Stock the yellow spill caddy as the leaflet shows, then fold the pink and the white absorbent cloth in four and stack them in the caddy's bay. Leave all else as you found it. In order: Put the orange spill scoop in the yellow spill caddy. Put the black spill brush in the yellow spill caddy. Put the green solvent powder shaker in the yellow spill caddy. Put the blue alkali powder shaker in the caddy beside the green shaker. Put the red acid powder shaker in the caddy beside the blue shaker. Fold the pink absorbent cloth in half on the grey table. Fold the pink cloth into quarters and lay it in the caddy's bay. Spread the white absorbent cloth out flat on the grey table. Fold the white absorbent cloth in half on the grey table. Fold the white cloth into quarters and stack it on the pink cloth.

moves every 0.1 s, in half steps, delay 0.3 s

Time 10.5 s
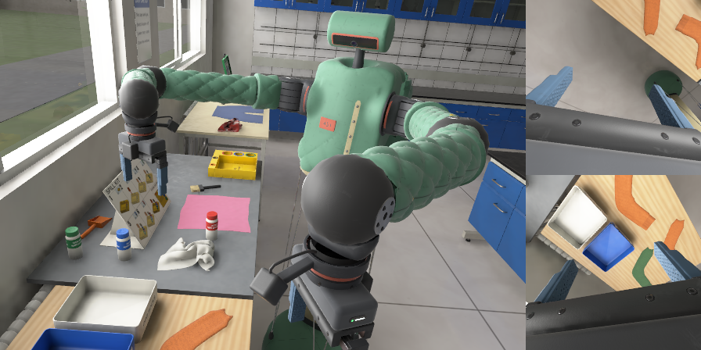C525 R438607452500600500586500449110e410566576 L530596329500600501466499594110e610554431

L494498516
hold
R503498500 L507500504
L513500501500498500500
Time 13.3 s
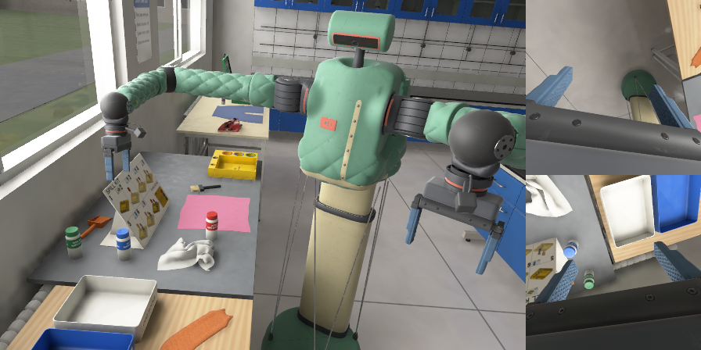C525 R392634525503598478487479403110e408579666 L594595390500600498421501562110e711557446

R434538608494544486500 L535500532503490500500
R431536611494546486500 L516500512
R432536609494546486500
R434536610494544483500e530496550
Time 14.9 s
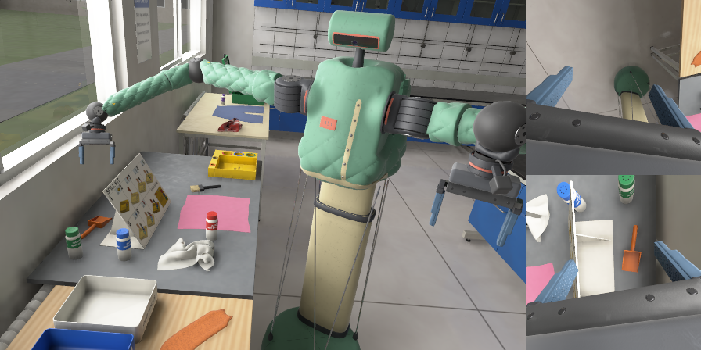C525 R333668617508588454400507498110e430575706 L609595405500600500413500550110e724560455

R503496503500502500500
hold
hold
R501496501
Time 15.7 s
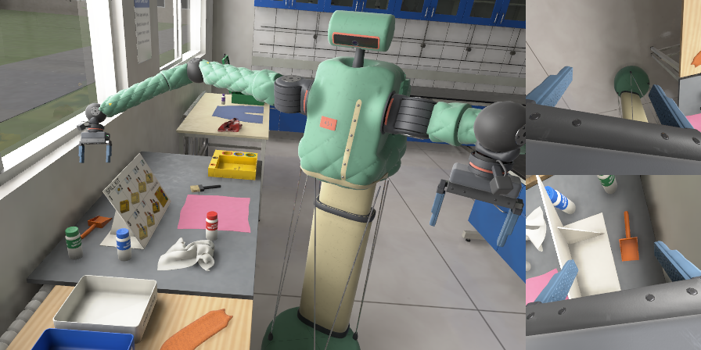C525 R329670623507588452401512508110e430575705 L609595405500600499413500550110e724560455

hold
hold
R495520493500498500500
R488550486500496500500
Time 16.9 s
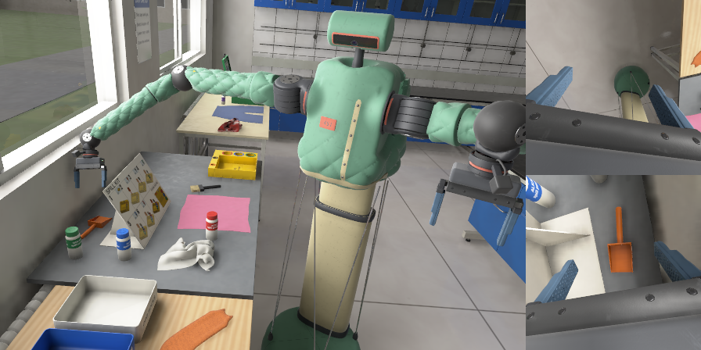C525 R323708618510587453401513503110e415584682 L609594405500600499413500550110e724561455

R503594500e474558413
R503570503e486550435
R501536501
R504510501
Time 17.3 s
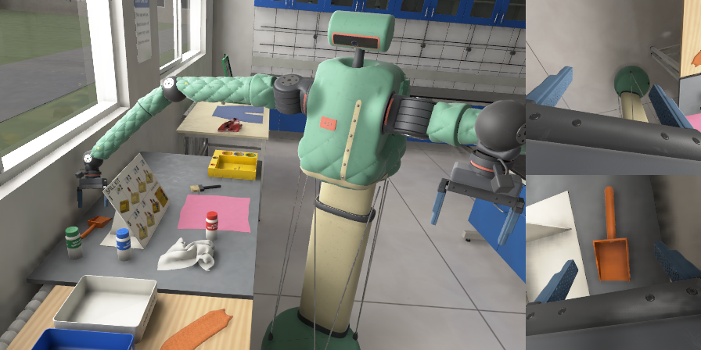C525 R324730618510587453401513503110e409594666 L609594405500600499413500550110e725561455

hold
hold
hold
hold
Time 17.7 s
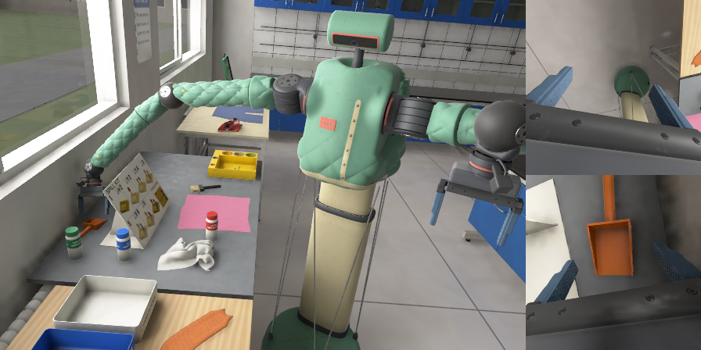C525 R324733618510588453401513503110e409597663 L609594405500600499413500550110e725561455

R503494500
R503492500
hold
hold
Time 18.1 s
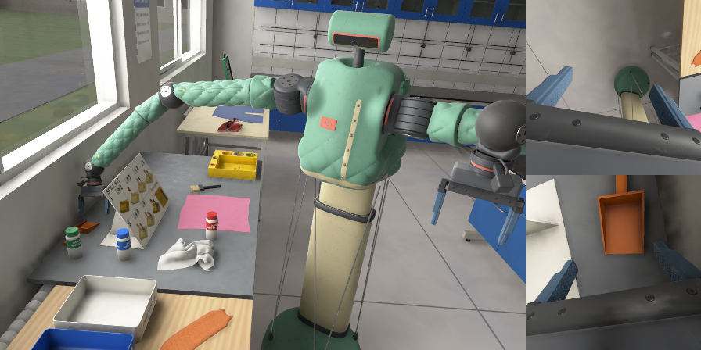C525 R324733618510588453401513503110e409598663 L609594405500600500413500550110e725561455

R496492475500504506500
R485490448500510511500
R483488436501512514500
R485488445502512513500
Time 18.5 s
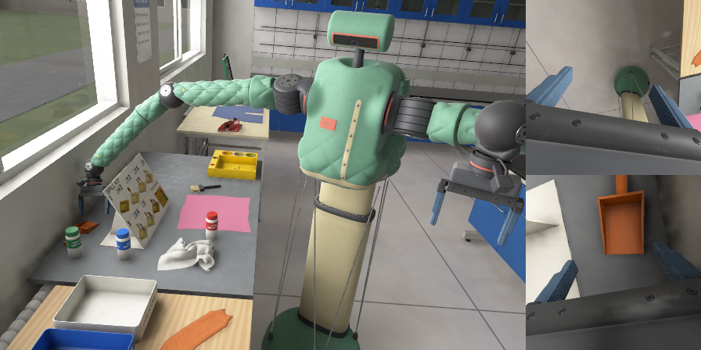C525 R323732614507588453401510505110e409597663 L609594405500600499413500550110e725561455

R491490465
R498494490500502503500
R501496501
hold
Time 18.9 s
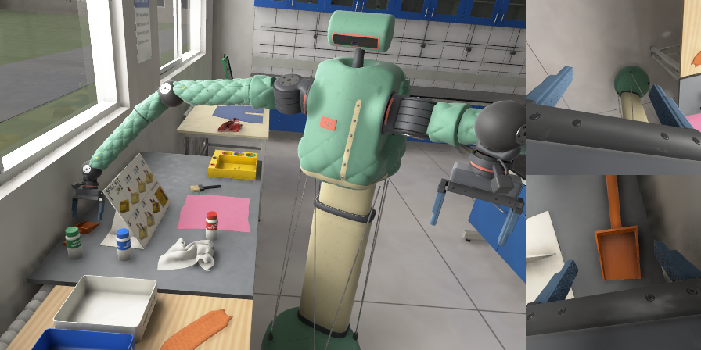C525 R320731605498588453401504512110e408595662 L609594405500600500413500550110e725561455

hold
R503498497
R501502496
R501506493
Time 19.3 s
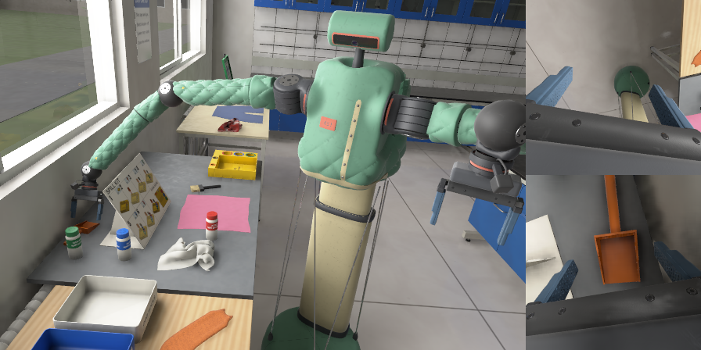C525 R320731605497588453401503512110e408595662 L609594405500600499413500550110e725561455

R501506493
R503504494
R500502497499502501500
R501504496
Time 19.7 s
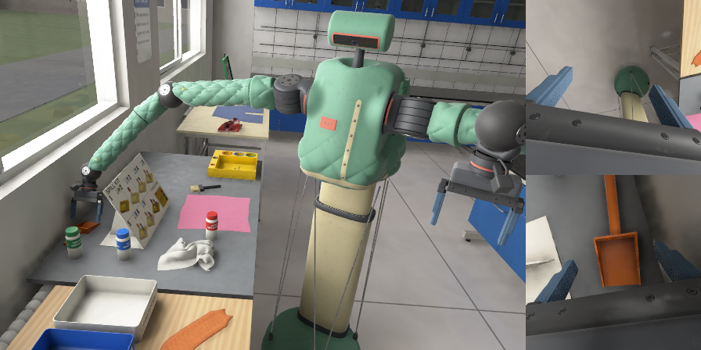C525 R319733603498588453401503511110e408597660 L609594405500600500413500550110e725561455

R503504494
R503504494
R501506496
R503506494
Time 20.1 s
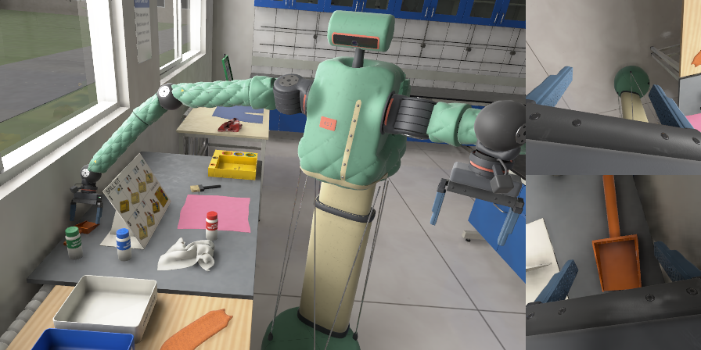C525 R319735602497588453401503512110e408598659 L609594405500600499413500550110e725561455

R503506494
R501504496500500500500
R503504497
R503504497
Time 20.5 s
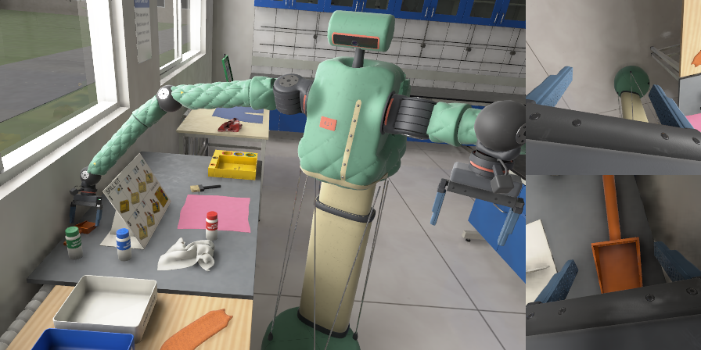C525 R319737601497588453401503512110e407600657 L609594405500600500413500550110e725561455

R503506494
R503506494
R503506494
R501506496
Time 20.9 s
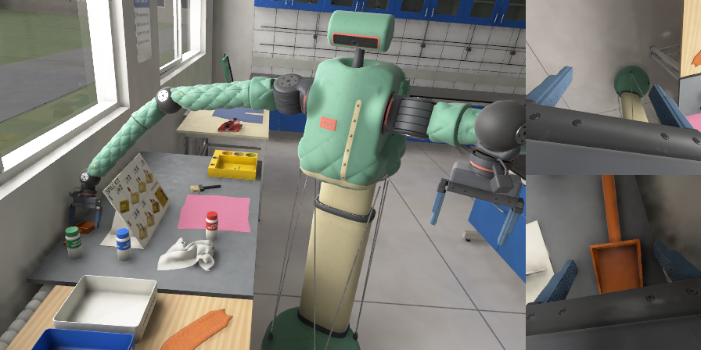C525 R319739600497588453401503512110e407602655 L609594405500600499413500550110e725561455

R503506497
R504506498
R503506500
R503506500
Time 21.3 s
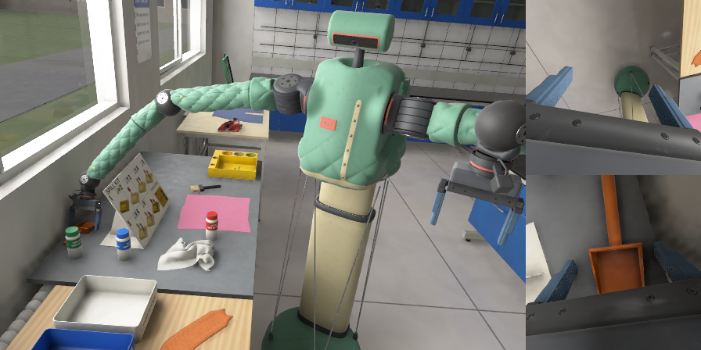C525 R319741599497588453401503512110e407604653 L609594405500600499413500550110e725561455

R503506500
R503494500
R503494500
hold
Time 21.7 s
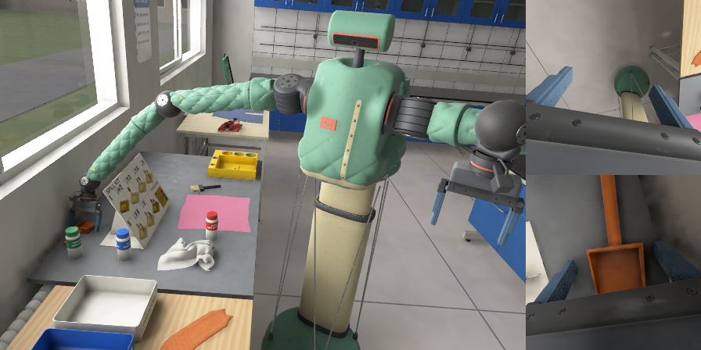C525 R319742599496588453401502512110e407605652 L610594405500600499413500550110e725560455

hold
hold
hold
R503496500500500500460
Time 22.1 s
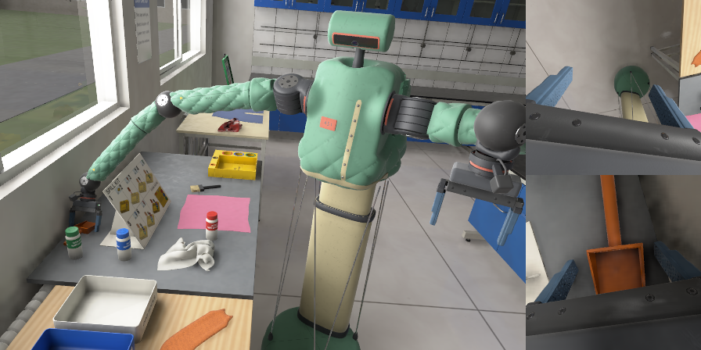C525 R319742599497588453401503512110e407605652 L609594405500600499413500550110e725560455

R503496500500500500460
R503496500500500500460
R503494500500500500460
R503494500500500500460
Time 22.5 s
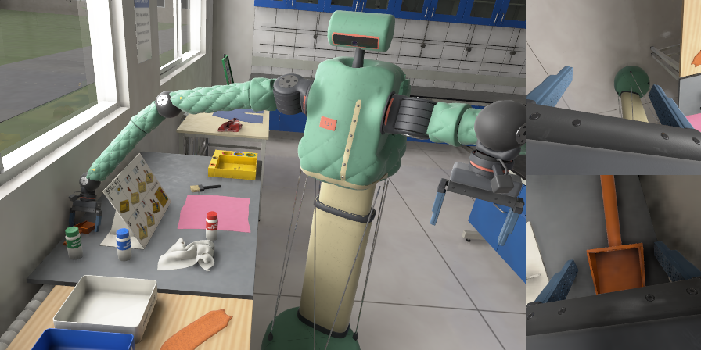C525 R319742599497588453401503512082e407605652 L609594405500600499413500550110e725561455

R503494500500500500490
R504496501500500500490
R504494501500500500490
hold
hold
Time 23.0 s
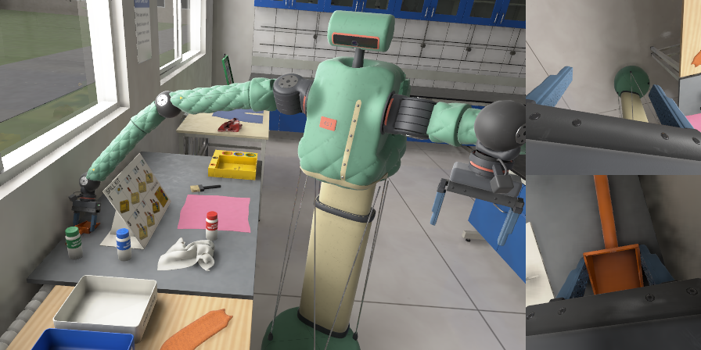C525 R319742599497588453401503512068e407605652 L609594405500600499413500550110e725561455

R501496501
hold
hold
hold
hold
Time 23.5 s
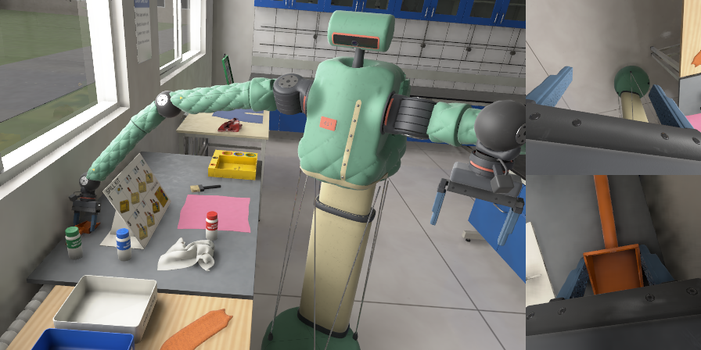C525 R319742599497588453401503512068e407605652 L609594405500600499413500550110e725561455

hold
hold
R504494501
hold
R503494503
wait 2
R506462500
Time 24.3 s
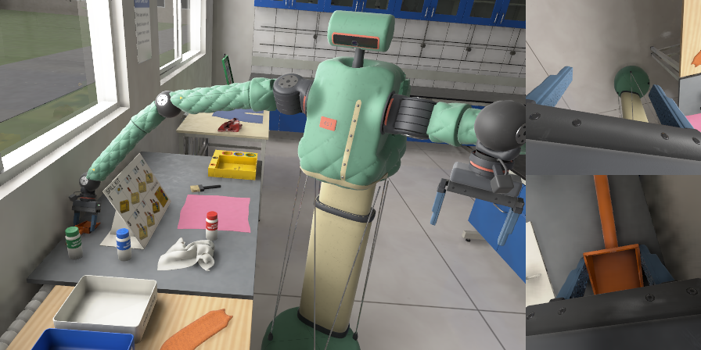C525 R319742599497588453401503512068e407605652 L609594405500600499413500550110e725561455

R507424501
R507390504
R510372501
R510364501
R510364501
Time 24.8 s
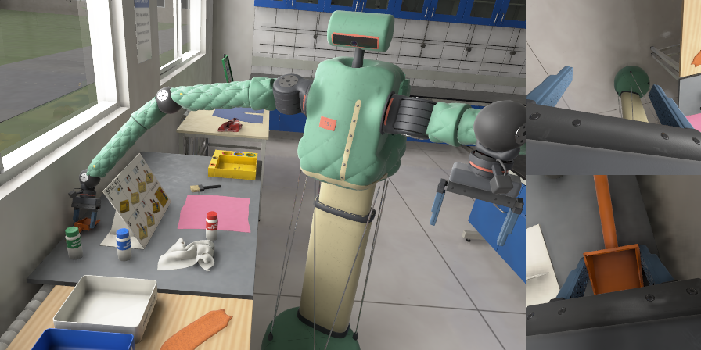C525 R319730599497588453401503513068e408595661 L609594405500600500413500550110e725561455

R508364500
R508368500
R508368500
R511366500
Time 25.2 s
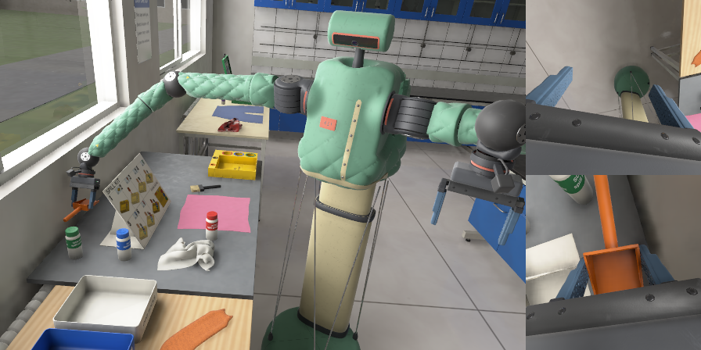C525 R321706599497588453401503513068e414584679 L610594405500600499413500550110e725561455

R531370499
R555384499
R586410498
R612438497
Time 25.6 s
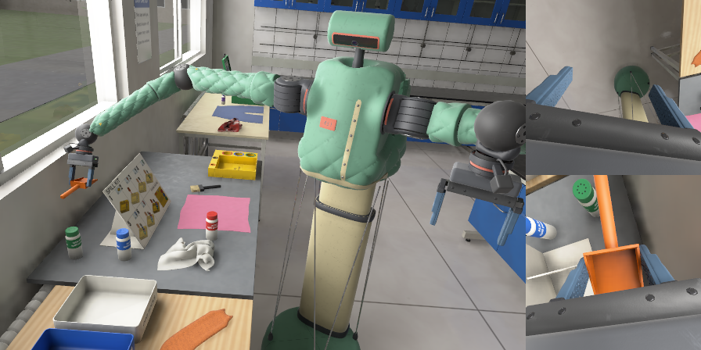C525 R324677599497588453401503513068e421580693 L609594405500600500413500550110e725561455

R629456496e551492566
R629464496e551492557
R629468493e550492554
R624470495
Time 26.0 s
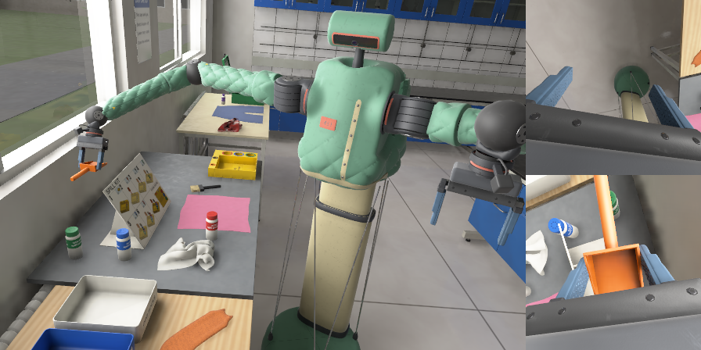C525 R344663599496588453401503513068e433576709 L610594405500600499413500550110e725561455

R605474496
R585480496
R548488498
hold
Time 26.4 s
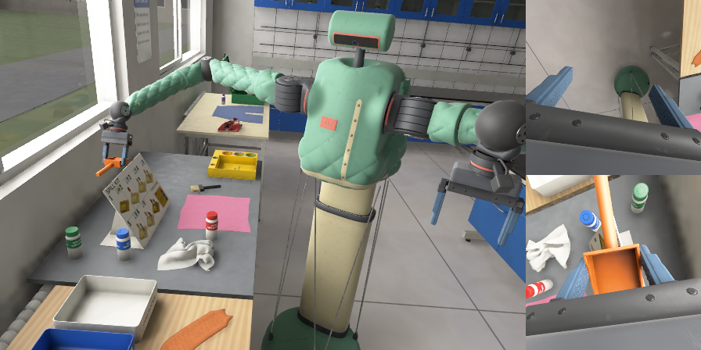C525 R368657598496588453401503513068e444573721 L609594405500600500413500550110e724560455

R503498500
hold
hold
hold
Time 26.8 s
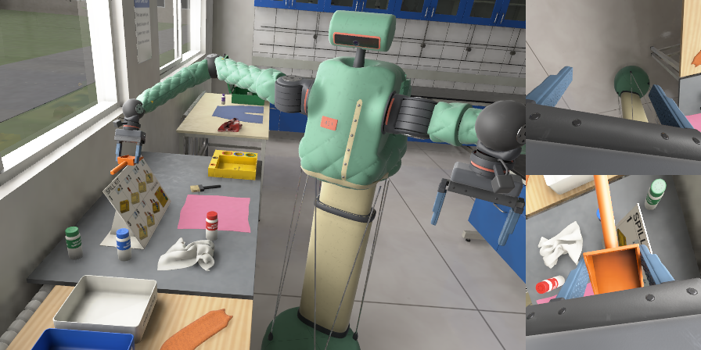C525 R374655598497588453401503512068e446572722 L609594405500600500413500550110e724560455

R506496503
R506496503
hold
hold
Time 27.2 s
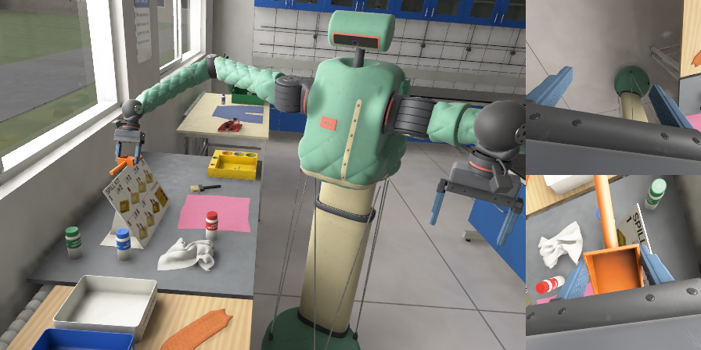C525 R374656598497588453401503512068e447572723 L609594405500600499413500550110e724560455

hold
B500501498
B501502490
B501505479
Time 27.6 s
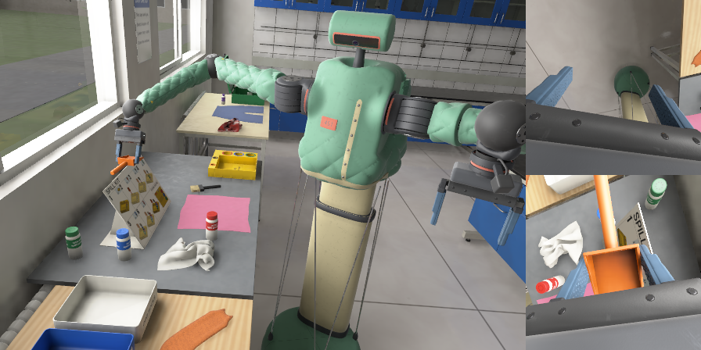C525 R374656598497588453401503512068e447572723 L609594405500600499413500550110e724560455

B502508468
B502511458
B503513448
B504515440
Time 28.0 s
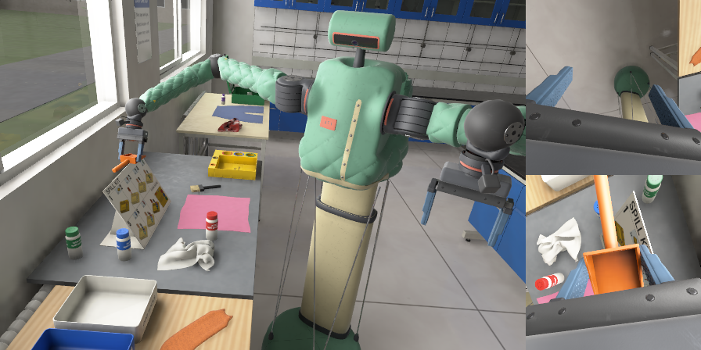C525 R375656608495588453402504518068e455572729 L600594404500600499416500554110e717560447

B505517430
B505519425
B505519422
B505520416
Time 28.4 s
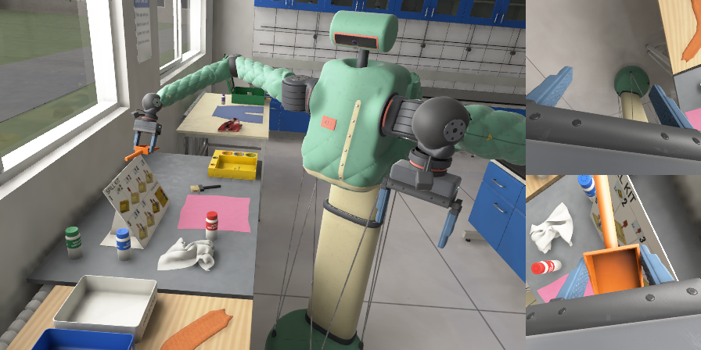C525 R385656646486588455407503537068e482572747 L565594402500600500428500569110e693560424

B506521416
B506521416
B505520419
B505519421
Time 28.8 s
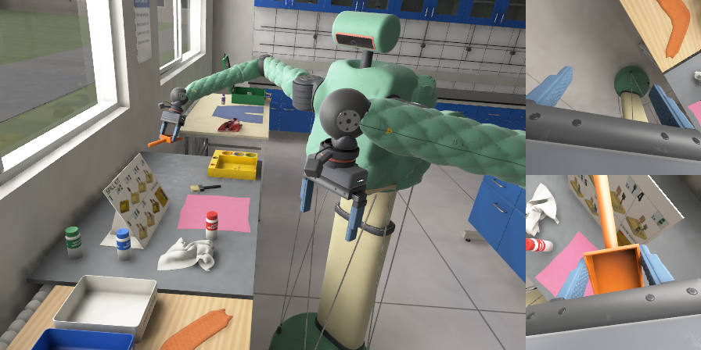C525 R406656689476588460418504557068e523572764 L524594409500600499446500584110e654560401

B505518426
B504516434
B503515442
B503512451
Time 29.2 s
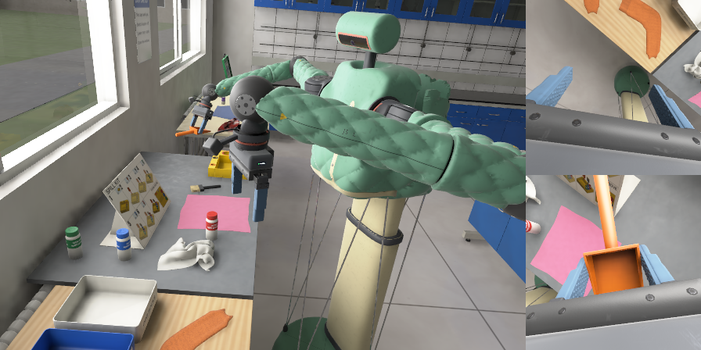C525 R431656719468588465431503572068e566572770 L492594421500600500464500593110e612560388

B503510460
B502507470
B501504483
hold
